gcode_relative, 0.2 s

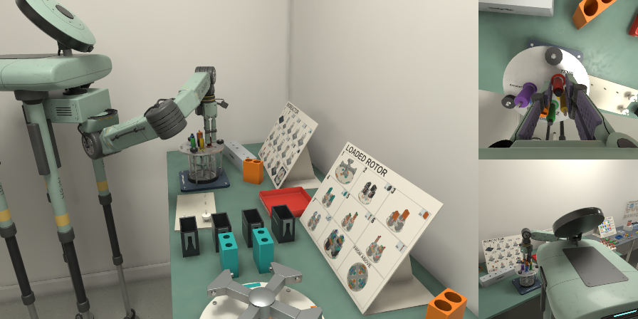R 568 203 192, 0 -1 -100, 55 -84 0, 24. Base. Camera 909 -1120 624, -15 92 -36, 99 15 -3

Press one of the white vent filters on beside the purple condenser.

G91 G1 X0.5 Y-1.1 Z34.2 A-0.2 B0.0 C0.2 S23.8
